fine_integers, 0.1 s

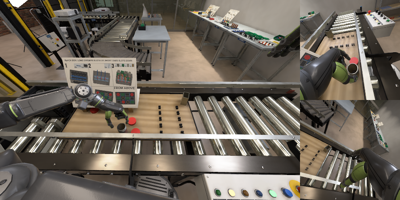R 404 -294 435, 0 0 -100, 100 0 0, 96, tips 15 -12 123, 21 106 124, 4 106 125, -13 107 122, -28 104 102. L 332 215 95, -36 -20 -91, -46 89 -2, 40, tips 15 -9 124, 15 -84 125, 6 -44 74, -10 -40 66, -21 -39 59. Base. Head 10 47. Camera 101 14 556, 67 12 -73, 17 -98 0
40403,-29427,43520,-22214,-22192,6,9600,1497,-1204,12306,2110,10564,12424,396,10633,12533,-1253,10668,12163,-2814,10436,10223,33160,21499,9499,6379,-26522,1647,3955,1545,-935,12420,1530,-8411,12522,646,-4371,7377,-972,-4003,6588,-2136,-3906,5944,0,0,0,1753,8186

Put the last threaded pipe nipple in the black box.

40376,-29404,43534,-22221,-22200,11,9600,1492,-1200,12307,2112,10562,12425,393,10631,12533,-1256,10666,12164,-2815,10434,10224,33202,21482,9293,6385,-26478,1585,3973,1551,-922,12419,1532,-8430,12522,646,-4348,7405,-995,-4046,6528,-2067,-3913,5909,-7,-13,-2,1751,8186
